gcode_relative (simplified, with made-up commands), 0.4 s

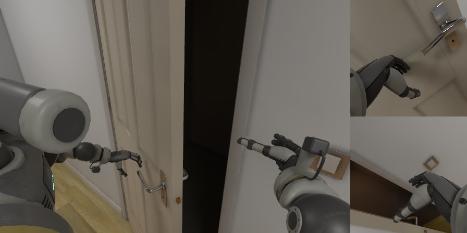R 507 -173 1363, 2 100 -5, 97 -3 -25, 81, tips 13 -10 103, 18 89 104, 3 90 105, -11 90 102, -24 88 86. L 376 302 985, 39 -14 -91, -91 6 -40, 56, tips 12 -5 105, 18 -74 105, 3 -73 105, -10 -74 102, -23 -74 92. Camera 193 -404 1600, 42 78 -46, 88 -48 -1

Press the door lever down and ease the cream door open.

T1 G91 G1 X0.0 Y0.1 Z0.0
T2 G91 G1 X-35.0 Y18.2 Z-6.8 A0.0 B0.0 C0.0 S55.8
T2 M100 (little) 0.0 1.2 1.3
